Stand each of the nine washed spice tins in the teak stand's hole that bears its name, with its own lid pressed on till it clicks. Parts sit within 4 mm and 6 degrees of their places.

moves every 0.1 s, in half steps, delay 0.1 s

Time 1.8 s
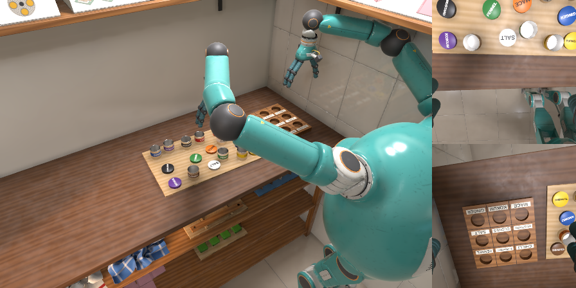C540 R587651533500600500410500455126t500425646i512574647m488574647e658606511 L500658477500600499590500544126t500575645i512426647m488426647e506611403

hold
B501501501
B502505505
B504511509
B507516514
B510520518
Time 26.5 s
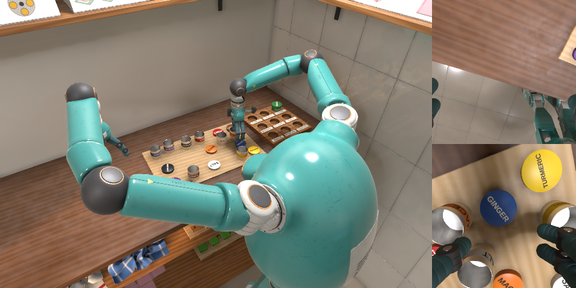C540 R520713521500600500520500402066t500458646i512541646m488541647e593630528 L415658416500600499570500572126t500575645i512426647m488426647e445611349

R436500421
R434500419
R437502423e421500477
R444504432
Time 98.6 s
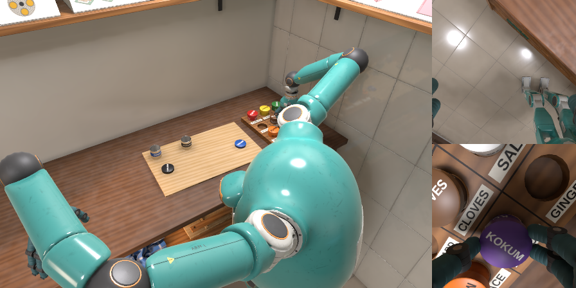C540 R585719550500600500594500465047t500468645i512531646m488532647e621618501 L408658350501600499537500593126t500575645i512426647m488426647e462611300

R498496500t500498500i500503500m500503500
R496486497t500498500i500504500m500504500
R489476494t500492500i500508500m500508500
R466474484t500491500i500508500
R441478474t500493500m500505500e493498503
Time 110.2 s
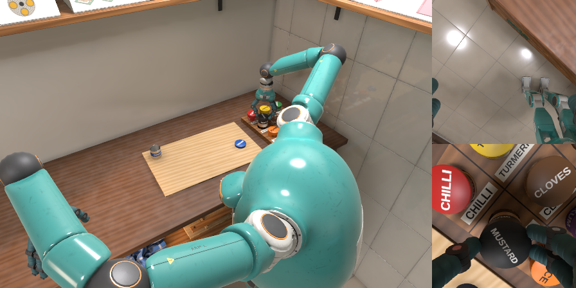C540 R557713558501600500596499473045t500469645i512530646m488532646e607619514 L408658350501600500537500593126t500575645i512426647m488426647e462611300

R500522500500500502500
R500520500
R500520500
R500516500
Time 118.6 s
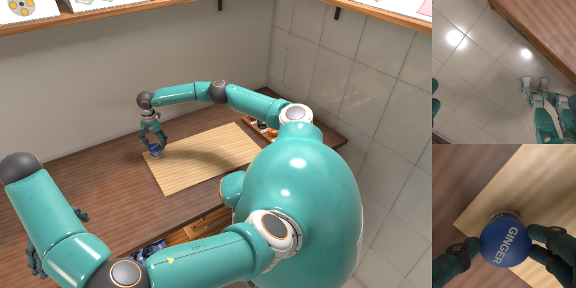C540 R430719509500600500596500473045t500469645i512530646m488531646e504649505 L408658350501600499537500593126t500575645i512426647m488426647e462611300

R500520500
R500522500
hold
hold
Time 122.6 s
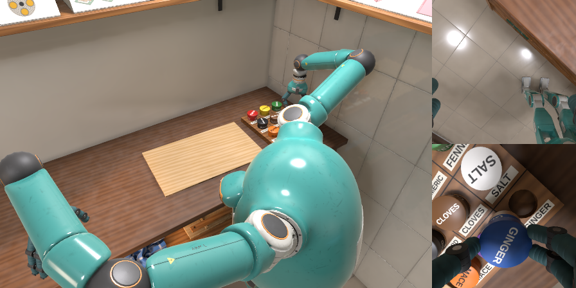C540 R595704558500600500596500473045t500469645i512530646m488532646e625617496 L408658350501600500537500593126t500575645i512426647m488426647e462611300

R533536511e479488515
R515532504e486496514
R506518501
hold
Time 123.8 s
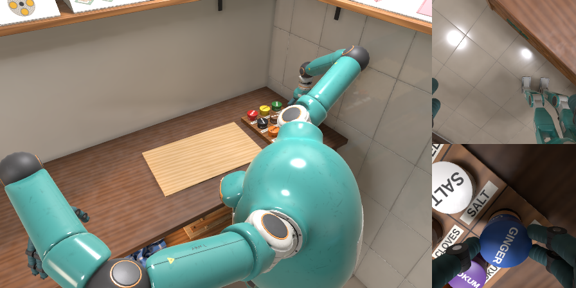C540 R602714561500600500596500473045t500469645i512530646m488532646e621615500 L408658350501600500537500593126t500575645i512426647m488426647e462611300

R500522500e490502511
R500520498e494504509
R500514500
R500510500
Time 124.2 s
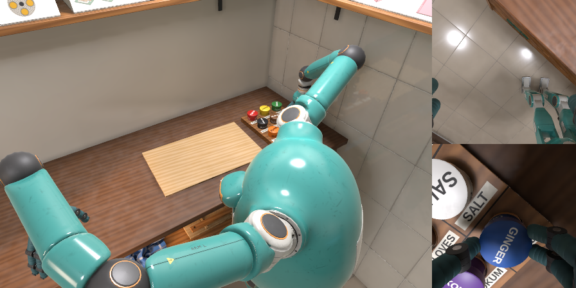C540 R602719560500600500596500473045t500469645i512530646m488532646e618616502 L408658350501600500536500593126t500575645i512426647m488426647e462611300

hold
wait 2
Rt500517495i500486497m500485497
R500500500500500502500t500506499i500495499m500495499
Rt500499500i500501500m500501500
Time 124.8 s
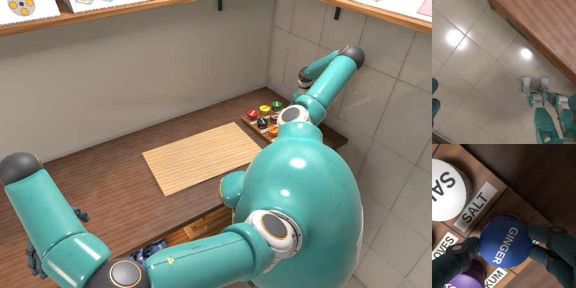C540 R602719561501600500596499473045t500469645i512530646m488532646e618616503 L408658350501600499537500593126t500575645i512426647m488426647e462611300

R500496500t500498500i500502500m500502500
R500486500t500497500i500503500m500503500
R500470500t500497500i500504500m500504500
R500450500t500491500i500509500m500509500
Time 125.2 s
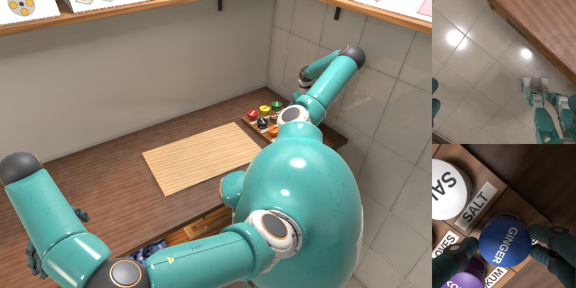C540 R602718561500600500596500473050t500466645i512533646m488534646e619616502 L408658350501600499537500593126t500575645i512426647m488426647e462611300

R496434497t500493500m500507500
R483420493
R471416489
R460430484e503480478
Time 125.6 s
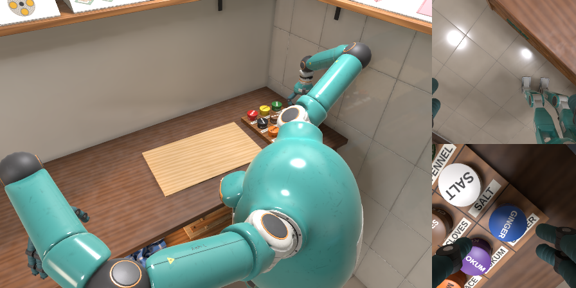C540 R600704560500600500596500473065t500458645i512540646m488541646e620611496 L408658350501600499537500593126t500575645i512426647m488426647e462611300

R454452483
R457474487
R469490491
R483498493
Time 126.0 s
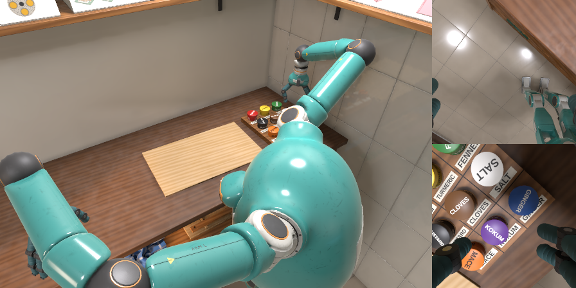C540 R591692557500600500596500473066t500458645i512541646m488541646e620607493 L408658350501600500537500593126t500575645i512426647m488426647e462611300

hold
hold
hold
hold
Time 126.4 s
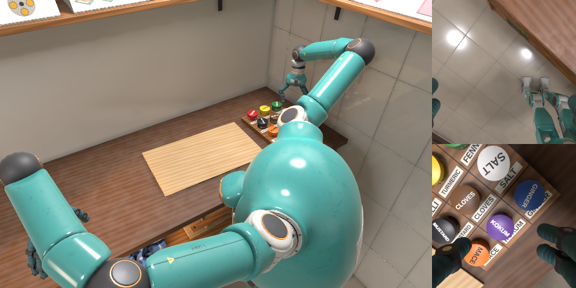C540 R589692556500600500596500473066t500458645i512541646m488541646e620606493 L408658350501600499537500593126t500575645i512426647m488426647e462611300

hold
hold
hold
hold
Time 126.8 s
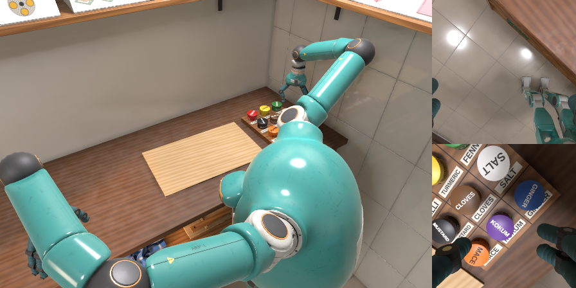C540 R589692556500600500596500473066t500458645i512541646m488541646e620607493 L408658350501600499537500593126t500575645i512426647m488426647e462611300

hold
hold
hold
hold
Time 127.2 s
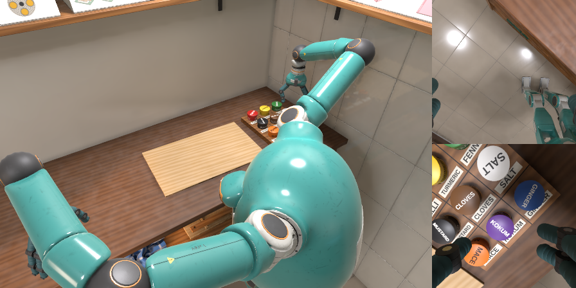C540 R589692556500600500596500473066t500458645i512541646m488541646e620607493 L408658350501600499537500593126t500575645i512426647m488426647e462611300

done
